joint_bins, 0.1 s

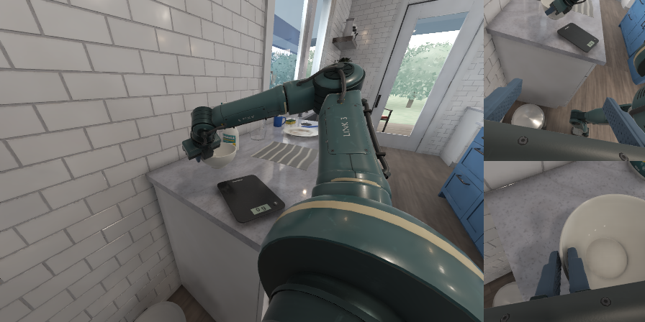R joints -23 126 20 109 -102 57 61, 522 -419 1035, 57 -33 -76, -30 -94 18, 11. L joints 81 38 -34 97 -62 91 -19, 421 92 1195, -3 -83 -55, -100 0 6, 110. Torso joints 325. Camera 84 -74 1284, 53 -73 -44, -81 -59 0

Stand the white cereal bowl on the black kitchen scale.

139 126 122 142 127 142 145 0 128 128 128 128 128 128 128 255 128
